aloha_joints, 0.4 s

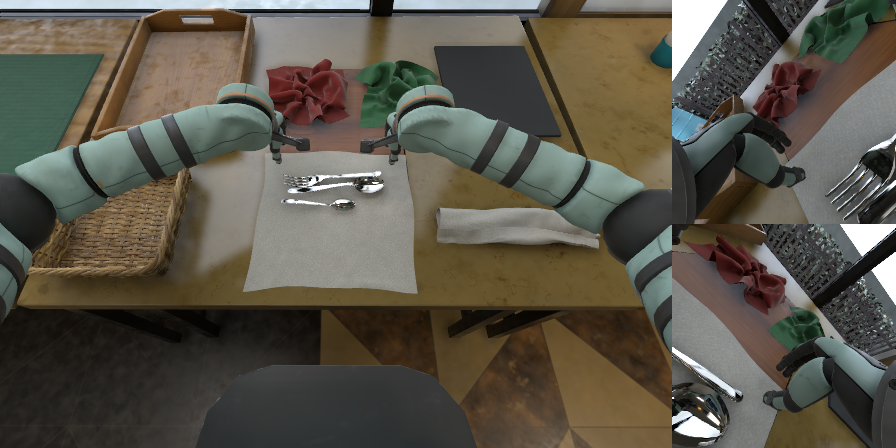R joints 61 38 -55 93 55 -88 89, 592 -109 34, 0 0 -100, 100 0 0, 31, tips 13 17 105, 18 61 106, 4 62 106. L joints 65 40 -60 92 56 -84 91, 595 113 34, 0 0 -100, -100 0 0, 32, tips 13 -17 105, 18 -62 105, 3 -61 105. Torso joints 193. Base. Head 0 52. Camera 164 0 543, 46 0 -89, 0 -100 0
[1.126, 0.704, -1.055, 1.607, 0.981, -1.469, 1.589, 0.40, 0.013, -0.017, 0.105, 0.018, -0.062, 0.105, 0.003, -0.061, 0.105, 1.063, 0.662, -0.962, 1.616, 0.952, -1.529, 1.555, 0.39, 0.013, 0.017, 0.105, 0.018, 0.061, 0.106, 0.004, 0.062, 0.106, 0.193, 0.000, 0.000, 0.000, 0.000, 0.899]

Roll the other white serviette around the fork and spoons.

[1.099, 0.703, -1.064, 1.610, 0.947, -1.449, 1.594, 0.40, 0.013, -0.016, 0.105, 0.018, -0.062, 0.105, 0.003, -0.062, 0.105, 1.046, 0.669, -0.989, 1.625, 0.924, -1.502, 1.570, 0.41, 0.013, 0.016, 0.105, 0.018, 0.062, 0.106, 0.004, 0.062, 0.106, 0.194, 0.000, 0.000, 0.000, -0.001, 0.899]
